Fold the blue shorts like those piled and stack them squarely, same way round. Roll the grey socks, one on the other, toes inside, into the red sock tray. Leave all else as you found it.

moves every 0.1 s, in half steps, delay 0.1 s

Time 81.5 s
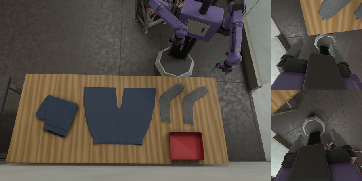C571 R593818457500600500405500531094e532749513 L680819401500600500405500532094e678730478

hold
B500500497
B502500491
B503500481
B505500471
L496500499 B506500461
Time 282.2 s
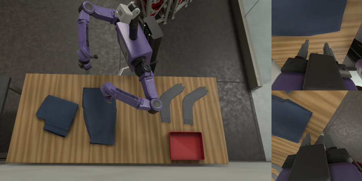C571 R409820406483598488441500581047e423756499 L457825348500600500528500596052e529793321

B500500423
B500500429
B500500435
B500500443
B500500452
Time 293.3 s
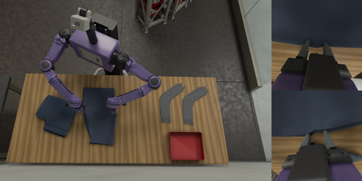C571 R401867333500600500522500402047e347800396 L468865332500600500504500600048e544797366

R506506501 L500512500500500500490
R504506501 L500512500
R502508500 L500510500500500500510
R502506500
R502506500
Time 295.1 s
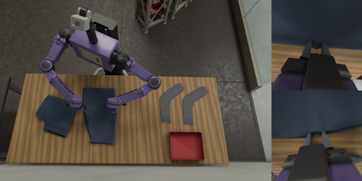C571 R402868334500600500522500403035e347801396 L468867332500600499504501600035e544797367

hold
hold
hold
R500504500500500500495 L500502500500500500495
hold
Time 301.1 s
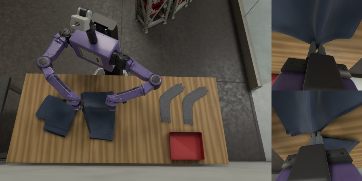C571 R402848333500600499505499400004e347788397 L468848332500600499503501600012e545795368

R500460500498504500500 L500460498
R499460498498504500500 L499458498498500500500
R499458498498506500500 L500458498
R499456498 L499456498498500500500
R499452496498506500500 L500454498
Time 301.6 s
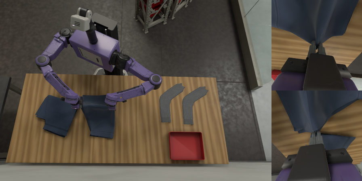C571 R402840333500600498502498400004e347784397 L468840331500600498503502600012e544793368

R501452496498506500500 L499452496498498500500
R499450496498506501500e508478502 L501452496498498500500
R499450496498504501500 L499450496496498499500
R500450494496502501500 L500450494494500500500
R500450490492502500500 L500448490492500500500
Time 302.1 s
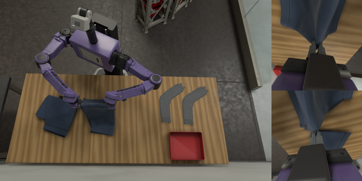C571 R402830332500600496498496400004e348779398 L468830331500600496502504600012e544791367

R501450488492502500500 L501450488492500500500
R500448485490500500500 L499450487492500500500
R500450485492500500500 L500450485492500500500
R498450483490500500500e505484503 L498448483492500500500
R498450483492500500500e507486504 L500448484490500500500
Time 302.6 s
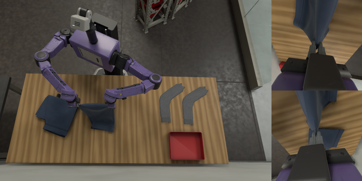C571 R402820329500600490498490400004e349774399 L468820328500600490502510600012e542788366

R498450483492500500500e510484502 L500450484490500500500
R500450485491500502500e512482503 L500450485490500500500
R500452485489500501500 L499452487492500500500
R499452487490500500500 L499452487492500500500
R499452487490500500500 L499454487492500500500
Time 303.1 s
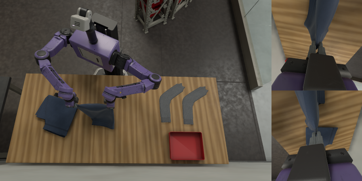C571 R402810326499599484498484401004e351771400 L468810325499599484502516599012e541784365

R499454487492500500500 L499454487490500500500e492492492
R499458489492500500500 L499456487490500500500e491488494
R499458489492500500500 L500460490492500500500e491490494
R500460490492500500500 L500462490492500500500
R500462492492502500500 L500462492492500500500
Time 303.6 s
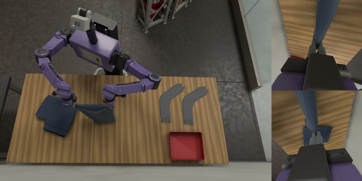C571 R402801323500598478498478402004e353767401 L468801322499598478502522598012e539782364

R500464492492502500500 L500464492
R500468492492500500500 L500466492494500500500
R500470492494500500500 L500470492494500499500
R498474493494500500500 L500474494494500499500
R499482496 L499482496
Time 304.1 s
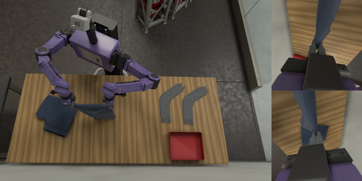C571 R402795321499596474498474404004e355765401 L468795320499596474502526596012e538779363

hold
R500496500
hold
hold
hold
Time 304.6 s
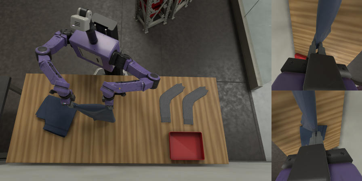C571 R402793321499596472498472404004e355764402 L468793320500596473502527596012e538778363

hold
hold
hold
hold
hold
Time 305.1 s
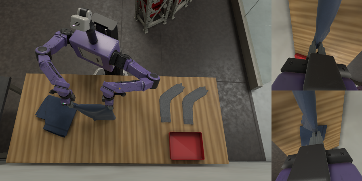C571 R402793321499596472498472404004e355764402 L468793320500596473502527596012e538778363

hold
hold
hold
hold
hold
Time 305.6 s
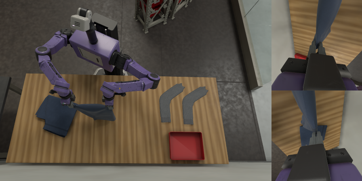C571 R402793321499596472498472404004e355764402 L468793320500596473502527596012e538778363

hold
hold
hold
hold
hold
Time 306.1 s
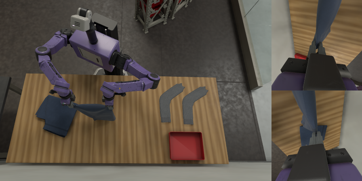C571 R402793321499596472498472404004e355764402 L468793320500596473502527596012e538778363

hold
hold
hold
hold
hold
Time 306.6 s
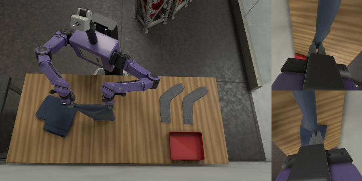C571 R402793321499596472498472404004e355764402 L468793320500596473502527596012e538778363

hold
hold
hold
hold
hold
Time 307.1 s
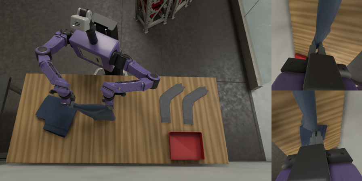C571 R402793321499596472498472404004e355764402 L468793320500596473502527596012e538778363

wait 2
R490498500498500500500 L490498498498502501500
R478496497496502499500 L481496493496502501500
R468496496494502500500e474506504 L469496490494502500500
R462496495494504500500 L464494487492502500500
R460496494492504500500 L462496486492504500500
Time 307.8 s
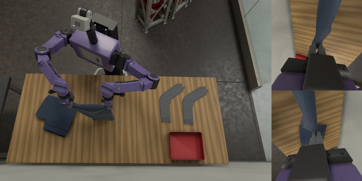C571 R399793320499595470497470405004e352765402 L465793318499596471503529596012e535777361

R459494492492504500500 L460496486491504502500
R457494491492502500500 L459496484489504501500
R453494490491502502500 L455494483489504501500
R451496490489504501500 L451494482489504501500
R447496489489504501500 L449494481489504501500
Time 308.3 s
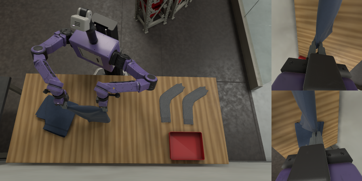C571 R390792319498594465496465406004e346765405 L456792315498594465505535593012e530773358

R447496489489504501500e467512510 L448494479487504501500
R446496486489504501500 L446496478487504501500
R444496486487506501500 L444496476487504501500
R442494485487506501500 L442496475487504501500e459492475
R440494485487506501500 L440494475487504501500
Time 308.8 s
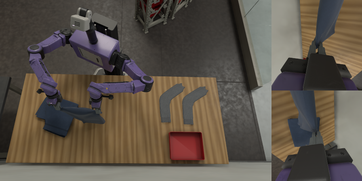C571 R379791316496591458493458410004e339768407 L445792310496591458507542590012e523770354

R438496485487504501500 L438494474487506501500
R438496483485504500500 L439496472487506501500
R436496482485504500500 L439496470485506502500
R436496482485506500500 L437496470485504502500
R436496482487506501500e472518514 L437496470485506502500
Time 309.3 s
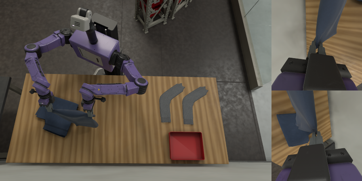C571 R366791312494586450490450414004e332770411 L433791305494587450510550586012e513768349

R437496480487506503500e474520512 L436496468485506502500
R437498480487504503500 L436496468485506502500
R435498480485506502500 L434498467485504502500e447504481
R435498480487506503500 L436496466487504503500e447508481
R435498478487506503500 L434498465487504503500
